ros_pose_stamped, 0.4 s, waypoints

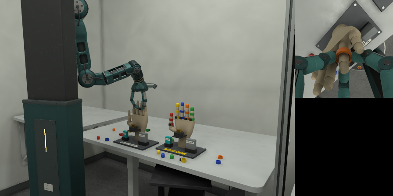R 342 -228 217, -1 0 -100, -100 8 1, 23, tips 0 -22 152, 19 11 152, -13 7 150. Base. Camera -947 -744 459, 93 34 -14, 34 -94 0
pose: {position: {x: 0.3420, y: -0.2276, z: 0.2170}, orientation: {x: 0.680, y: -0.733, z: -0.001, w: 0.004}}
gripper: {position: 0.0228}
thumb: {thumb_x: 0.0000, thumb_y: -0.0221, thumb_z: 0.1519}
index: {index_x: 0.0194, index_y: 0.0112, index_z: 0.1522}
middle: {middle_x: -0.0127, middle_y: 0.0073, middle_z: 0.1496}
base: {forward: 0.0000, left: 0.0000, turn_left: 0.000}

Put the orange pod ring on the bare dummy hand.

pose: {position: {x: 0.3420, y: -0.2275, z: 0.2062}, orientation: {x: 0.680, y: -0.733, z: 0.000, w: 0.004}}
gripper: {position: 0.0079}
thumb: {thumb_x: 0.0000, thumb_y: -0.0168, thumb_z: 0.1500}
index: {index_x: 0.0122, index_y: 0.0077, index_z: 0.1488}
middle: {middle_x: -0.0128, middle_y: 0.0079, middle_z: 0.1495}
base: {forward: 0.0000, left: 0.0000, turn_left: 0.001}
